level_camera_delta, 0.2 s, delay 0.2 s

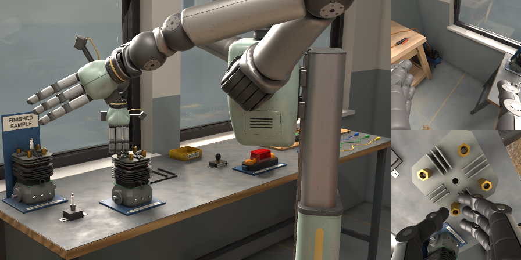R -258 459 1752, -1 100 0, 21 0 -98, 19, tips 0 -20 145, 23 12 145, 0 17 147, -23 12 145. L -288 192 1106, -84 50 22, 25 0 97, 126, tips 0 76 145, 23 -74 147, 0 -74 147, -23 -74 147. Base. Camera 661, 0 22 98, 100 -1 0

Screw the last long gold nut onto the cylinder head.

R502499500501404500494t500504500i500500502m500494499r500500502 L500500500i500500500m500500500 B500500500
